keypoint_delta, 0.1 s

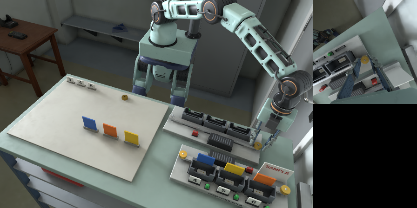R 414 674 505, 0 100 0, 80 0 -60, 34. Base. Camera 1616, 3 70 72, 100 -5 0

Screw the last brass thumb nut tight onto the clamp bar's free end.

R497483501504500496497500502 B500500500
